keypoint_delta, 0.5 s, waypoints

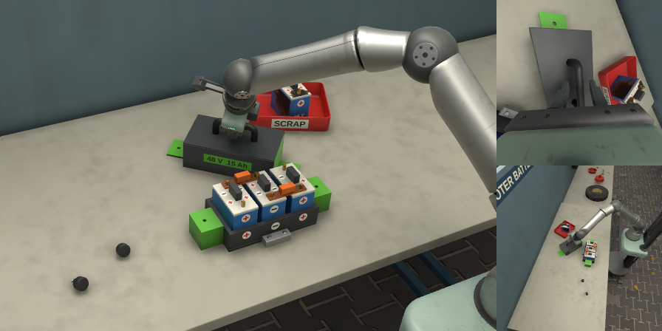R 34 976 1353, -2 86 50, 21 -49 85, 39. Camera 1918, 4 63 78, 100 -6 0

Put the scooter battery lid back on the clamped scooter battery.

R501502501507480534491518468
